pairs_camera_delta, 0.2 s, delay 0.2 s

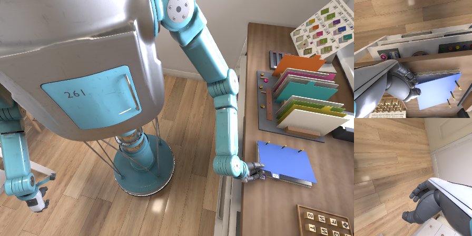R -619 367 771, -37 12 92, 8 99 -10, 40, tips 15 19 125, 21 74 125, 4 75 126. L 334 201 656, 95 -13 29, 7 -80 -60, 12, tips 15 -34 124, 21 -61 125, 4 -60 125. Base. Camera 1464, 0 -55 -84

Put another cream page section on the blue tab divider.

R: position x=+0 y=+0 z=+0 grip=+1 thumb thumb_x=+0 thumb_y=-1 thumb_z=+0 index index_x=+0 index_y=+0 index_z=+1 middle middle_x=+0 middle_y=+0 middle_z=+0 | L: position x=-50 y=-5 z=-50 rotation rx=-5.6 ry=-1.7 rz=+4.9 grip=+1 thumb thumb_x=+0 thumb_y=+0 thumb_z=+0 index index_x=+0 index_y=+0 index_z=+0 middle middle_x=+0 middle_y=+0 middle_z=+0
